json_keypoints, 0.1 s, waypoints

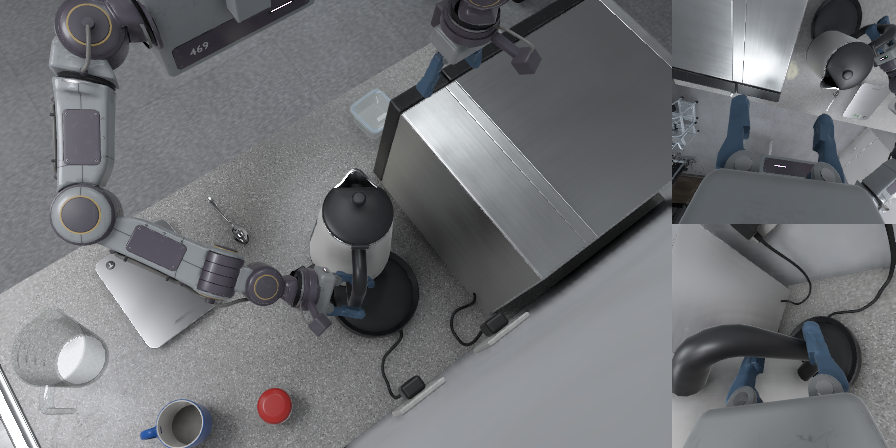R 540 -80 165, 55 74 -39, 51 -67 -54, 41. L 398 146 459, 0 0 -100, 0 -100 0, 72. Base. Camera 668 -270 1077, -27 24 -93, 58 81 4
{"right": {"points": [473.9, -168.4, 212.2, 524.5, -59.5, 181.9, 555.5, -100.3, 148.6]}, "left": {"points": [398.3, 145.6, 579.0, 398.2, 99.6, 459.0, 398.2, 191.6, 459.0]}, "base": [0.0, 0.0, 0.000]}

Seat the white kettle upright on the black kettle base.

{"right": {"points": [502.0, -186.9, 210.0, 572.6, -91.5, 178.4, 591.5, -130.0, 148.0]}, "left": {"points": [399.0, 145.5, 579.2, 399.0, 99.5, 459.2, 399.0, 191.5, 459.2]}, "base": [-0.4, 0.0, 0.000]}
